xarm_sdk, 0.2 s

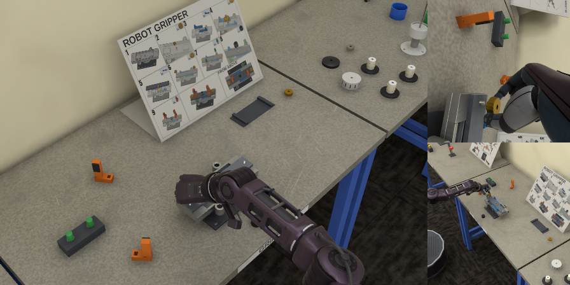R 719 -194 88, 58 -21 -79, 34 94 0, 13, tips 13 22 104, 13 56 105, 5 38 52, -9 35 47, -18 35 43. Base. Camera -40 79 1046, 66 -29 -70, -40 -92 0
arm.set_servo_cartesian([719.0, -193.5, 88.3, 179.8, 37.9, 159.9])
arm.set_gripper_position(133)
arm.move_thumb(12.6, 21.7, 104.4)
arm.move_index(12.8, 55.9, 105.4)
arm.move_middle(5.4, 37.9, 52.3)
arm.move_ring(-8.7, 35.2, 47.3)
arm.move_little(-18.2, 34.7, 42.8)
base.move(0.0, 0.0, 0.0)

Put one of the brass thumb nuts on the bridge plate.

arm.set_servo_cartesian([718.3, -192.2, 88.4, 179.7, 37.9, 159.8])
arm.set_gripper_position(0)
arm.move_thumb(13.8, 34.2, 101.3)
arm.move_index(15.0, 44.1, 102.3)
arm.move_middle(5.4, 37.9, 52.2)
arm.move_ring(-8.9, 35.4, 47.1)
arm.move_little(-17.9, 34.7, 42.7)
